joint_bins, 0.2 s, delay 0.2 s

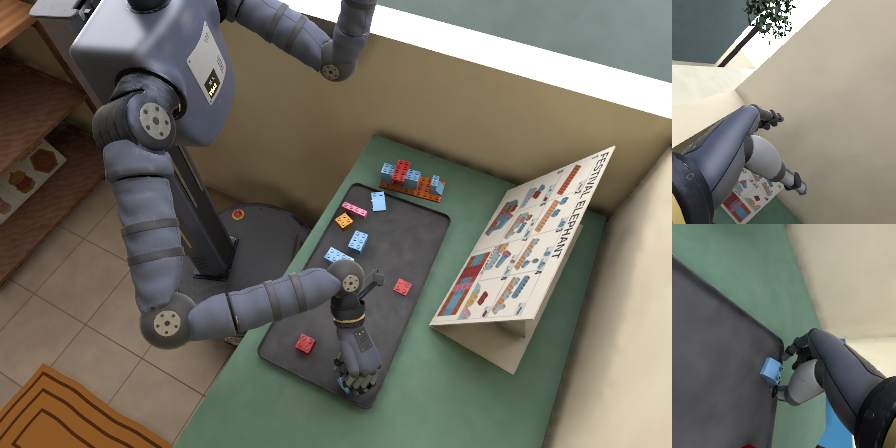R joints 27 58 -44 98 14 -96 60, 463 -502 824, -35 -41 -84, 76 -65 1, 26, tips 15 18 125, 15 75 125, 6 44 74, -10 40 66, -22 39 60. L joints 58 -11 -2 109 25 -83 83, 600 9 1360, 30 -95 -1, -95 -30 5, 96, tips 15 12 123, 21 -106 124, 4 -106 125, -13 -107 122, -28 -104 102. Torso joints 706. Camera 520 -726 1785, -12 51 -85, 99 14 -5

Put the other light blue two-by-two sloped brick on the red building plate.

128 128 128 127 127 129 128 70 128 128 128 128 128 128 128 128 128 128 128 128 128 128 128 128 128 128 128 128 128 128 255 128 128 128 128 128 128 128 128 128 128 128 128 128 128 128 128
